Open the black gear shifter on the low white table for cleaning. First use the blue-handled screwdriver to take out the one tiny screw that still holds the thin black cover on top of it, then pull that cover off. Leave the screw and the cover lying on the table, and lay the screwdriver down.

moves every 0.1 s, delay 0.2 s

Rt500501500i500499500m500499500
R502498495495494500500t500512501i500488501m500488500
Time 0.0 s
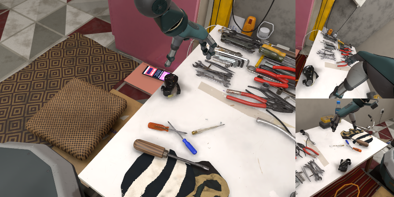C549 R529619389500600501594500534096t515488623i521606624m504606625e456494357

R504495488487485501500t500511501i500486501
R506493483483479501500t500514501i500487500m500488500
R506493482482477501500t500513500i500488500m500488500
R506494482482476502500t500512500i500488500m500488500
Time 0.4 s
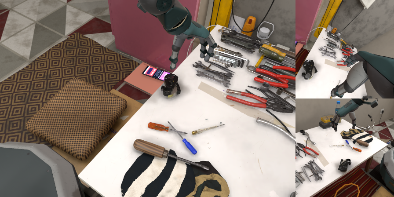C549 R530618385500599489588505547081t515499624i521593625m504596625e456494356

R506494482483476503500t500512500i500488500m500488500
R505495482484475503500t500511500i500488500m500488500
R504495482485475503500t500510500i500488500m500488500
R504496482485474503500t500509500i500488500m500488500
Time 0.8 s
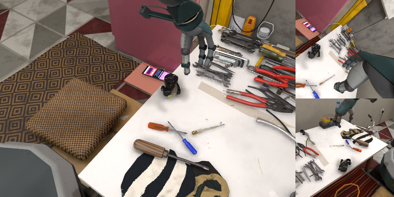C549 R532615377505594465567523571051t515513625i521578625m504581625e456493354

R504496482486474504500t500510500i500495500m500493500
R503497482487474505500t500508500i500496500m500495500
R503496481488474504500t500504500m500496500
R502497481488473505500t500502499i500497499m500498499
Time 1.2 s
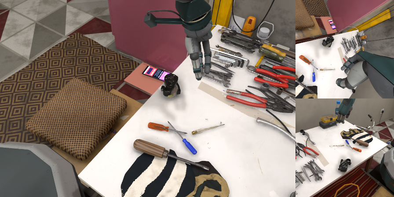C549 R534613369517585450536542583027t515525625i521566625m504568625e457494352

R502497481489472505500t501510497i500492498m500495498
R501498481490473506500t500501500i500501500m500499500
R501497479491473506500i500502501
R500497479492472506500
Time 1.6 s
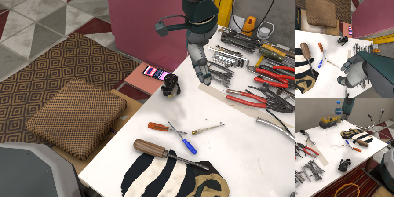C549 R535612361532578446498557582015t516532623i521561624m504564624e458495350

R499497479493472506500
R499498483495479505500
R500499492498490503500
hold
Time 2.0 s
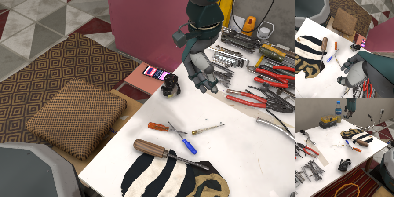C549 R535610353546576453463564567020t515529624i521564626m504564625e459495346

hold
R500500499
R500502499
R500506500e500506500
R500511500e500512500
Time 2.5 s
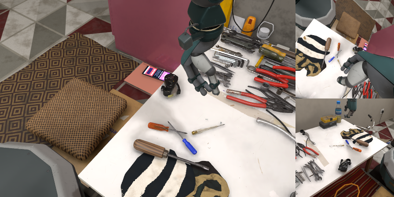C549 R536610352547576454459564565020t515529624i521564626m504564625e459495345

R500517500e499518500
R500522500e500522500
R500527500e501525500
R500527500e502525500
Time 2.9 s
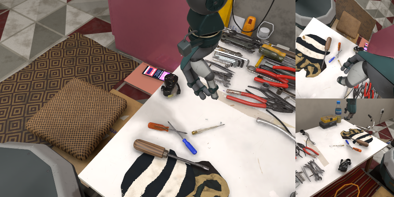C549 R536615352547576454459564565020t515529624i521564626m504564625e460500345

R500524500e501523500
R500521500e500521500
R500520500e500520500
R499519500e500519500
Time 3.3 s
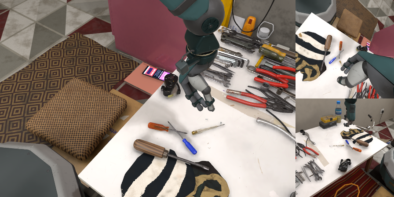C549 R536625352547576454459564565020t515529624i521564626m504564625e460510346

R500520500e500520500
R500520500e500520500
R500519500e500519500
R500517500e499518500
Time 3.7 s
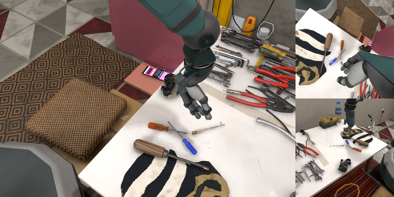C549 R536635352547576454459564565020t515529624i521564626m504564625e460518346

R500519500e499520500
R500522500e500522500
R500522500e500522500
R500521500e500521500
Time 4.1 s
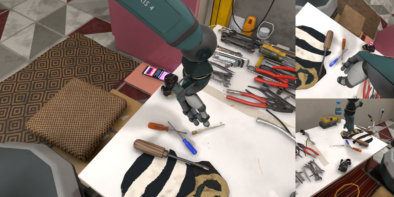C549 R536643352547576454459564565020t515529624i521564626m504564625e460527346

R500520500e500521500
R500521500e500521500
R500519500e499520500
R500514500e498516500
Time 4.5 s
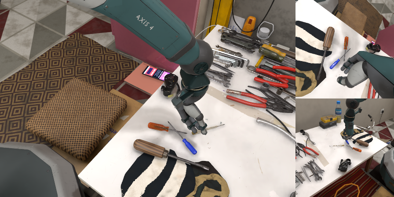C549 R536652352547576454459564565020t515529624i521564626m504564625e460536346

R500507500e498509500
hold
hold
R500501500
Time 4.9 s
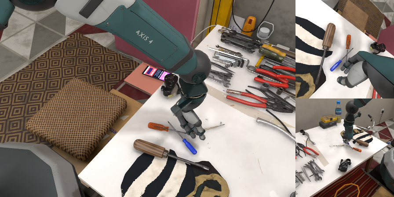C549 R536658352547576454459564565020t515529624i521564626m504564625e459542345

hold
hold
Rt514502500i500489498m500487496
Ri500487497
Rt513502500i500487497m500487496
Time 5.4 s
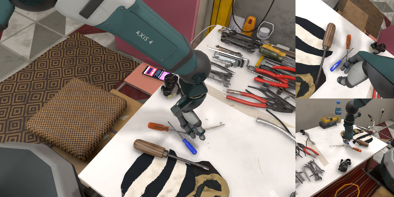C549 R536658352547576454459564565020t515529624i521564626m504564625e459542345

Rt511501499i499491497
Rt510500499
Rt509500499
Rt508500499
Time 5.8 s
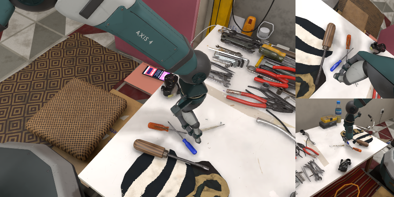C549 R536658352547576454459564565004t531531624i521550622m504550621e459542345

Rt507500498
Rt507500498
Rt507500498
Rt507500498
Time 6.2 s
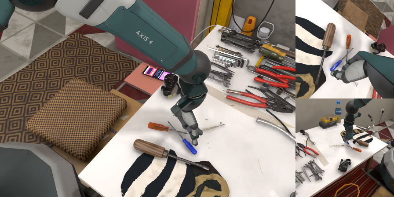C549 R536658352547576454459564565002t543531623i520547621m504549621e459542345

Rt507500498
Rt497508500
Rt504515496
hold
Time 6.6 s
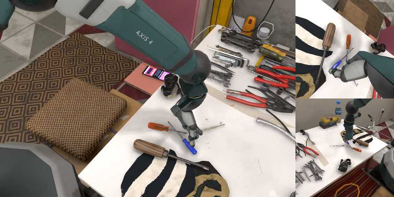C549 R536658352547576454459564565002t550531621i520547621m504549621e459542345

hold
Rt504503497
Rt505501498
Rt505501498
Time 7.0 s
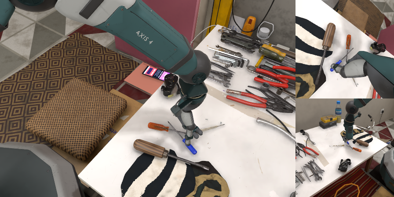C549 R536658352547576454459564565000t554544617i520547621m504549621e459542345

Rt504501498
hold
hold
R500510500
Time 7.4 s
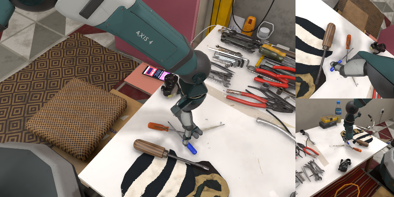C549 R536658352547576454459564565000t561546614i520547621m504549621e460542345

R500520499
R499521499
R499514499500500500500
R500510500
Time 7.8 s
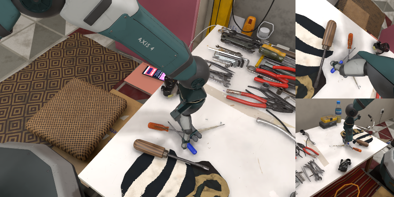C549 R536663351546576454459564565000t561547613i520547621m504549621e461545346

R500508500
R500508500
R500507500
R500504500
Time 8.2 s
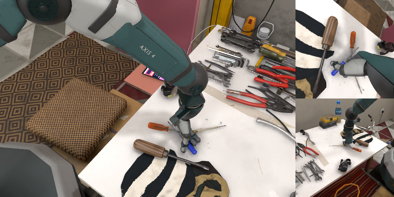C549 R536667351546576454459564565000t561547613i520547621m504549621e462549346

Rm501501500
Rm501503501
Rm501504502
Rm500506503
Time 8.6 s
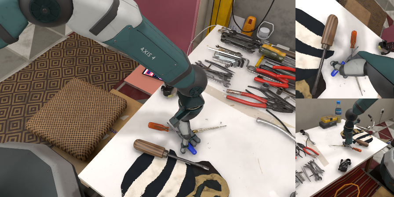C549 R536668352547576454459564565000t561547613i520547621m505546619e463550346

Rt488502503m499508504
Rt488502504m499509505
Rt489502503m498510505
Rt490501502
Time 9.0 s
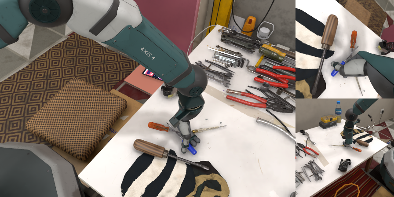C549 R536668351547576454459564565000t555548615i520547621m505547619e463550346

Rt488501502
Rt487501502i501500500
Rt487502502i501500500m500508504
Rt487503502m501507504
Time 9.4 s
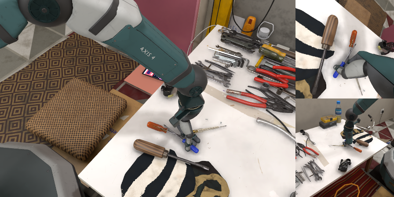C549 R536668351547576454459564565000t545547618i520547621m504548620e462549346

Rt487505502
Rt487506501m501506503
hold
hold
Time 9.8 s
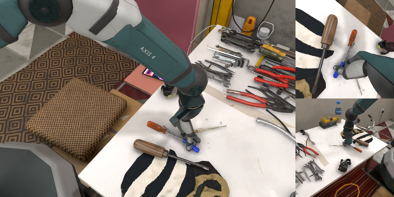C549 R536668352547576454460564565000t545547619i521549622m505549621e462549346

R499496499
R499489499
R499483499m499497498
R500482499
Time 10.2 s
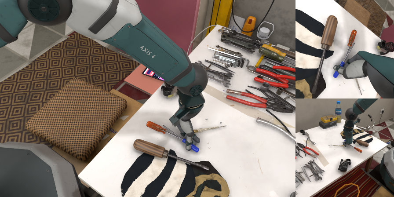C549 R536667352546576454459564565000t545547619i521550622m505553623e462549346

R500482499
R500484500
R500489500
R500496500
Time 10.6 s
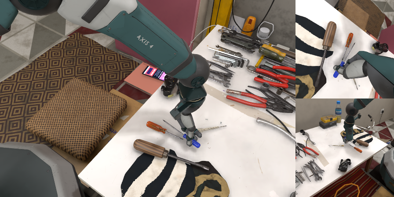C549 R535660351547576454459564565000t545547619i521550622m504548620e460544345

hold
hold
R503496506502513501500
R505492512503527501500
R505492515504533502500
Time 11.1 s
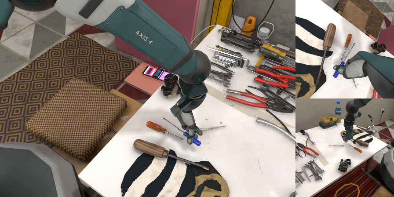C549 R535658351546576454459564565000t545547619i521550622m504548620e459542345

R505494516504533502500
R505495516504533502500
R504496516503533502500
R504497516503533502500
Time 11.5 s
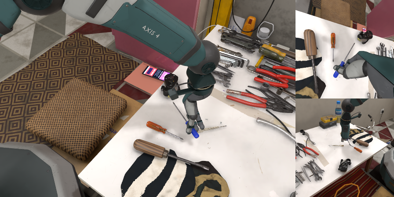C549 R537655356526579444485560578000t545547619i521550622m504548620e461546348

R503499517503533502500
R502500517503534501500
R502500518503534501500
R502501520503533502500
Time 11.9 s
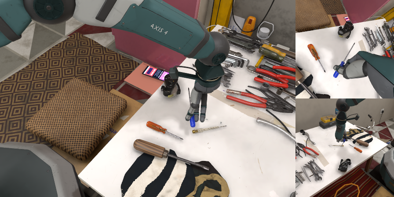C549 R537654363492582444526556578000t545547619i521550622m504548620e462551350

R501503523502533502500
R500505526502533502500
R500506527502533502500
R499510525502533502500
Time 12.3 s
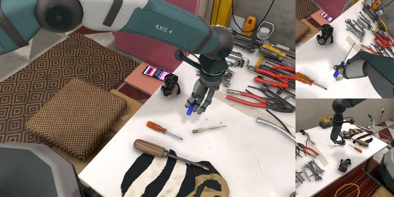C549 R537654372465584458559555559000t545547619i521550622m504548620e463557352

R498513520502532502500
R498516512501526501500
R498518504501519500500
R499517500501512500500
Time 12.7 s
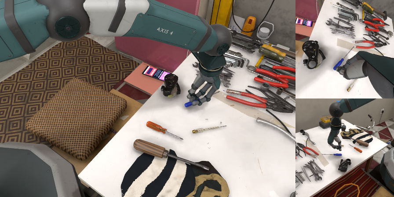C549 R536657382449583478577556532000t536550620i521548622m504548620e464565356

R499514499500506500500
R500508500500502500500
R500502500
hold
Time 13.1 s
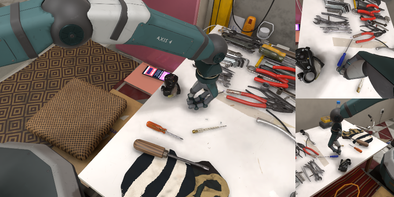C549 R535665385444583493582556512000t534551620i521548622m504548620e465568356

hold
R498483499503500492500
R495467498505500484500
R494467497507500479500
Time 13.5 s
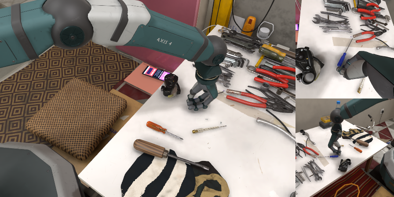C549 R535665385445583494582555512000t534551620i521548622m504548620e465569356

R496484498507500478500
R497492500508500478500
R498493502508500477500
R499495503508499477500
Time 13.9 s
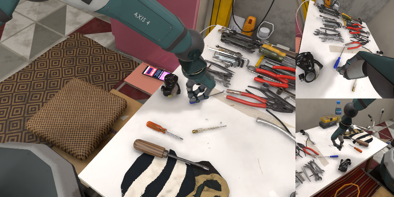C549 R535655384473596503595527516000t534551620i521548622m504548620e458543354

R501496504507499477500
R503498506507499478500
R504499508508499478500
R505500510508499477500
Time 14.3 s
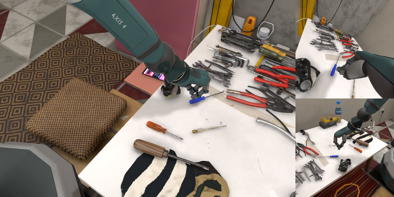C549 R536653386505599513598493518000t534551620i521548622m504548620e453535353

R507501511508498478500
R505501508505499485500
hold
hold
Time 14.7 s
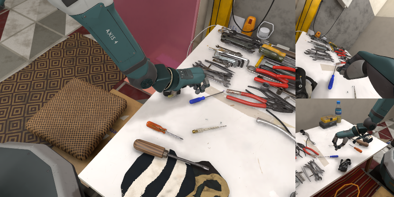C549 R539653390534591523591461517000t534551620i521548622m504548620e455539355

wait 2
Rt497496502i500506503m500499498
Rt493478507i501523507m501493487
Rt489457507i499541506m502491471
Rt485448502i496547500m502497462
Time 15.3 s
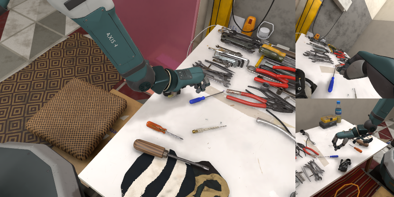C549 R539652391537590524589459517000t534551620i521549622m504548619e456540355

Rt488457496i496535495m501503470
Ri495519495
Rm500502495
hold
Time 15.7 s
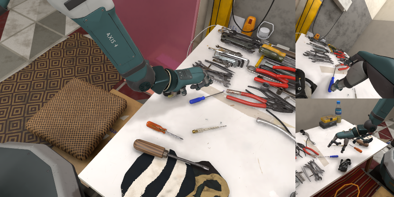C549 R539652391537590524589459517056t519500626i518599626m506541580e456540355

Rt499504501i499494501
Rt499510502i499489502
Ri500490501
Rt500507501i500493501
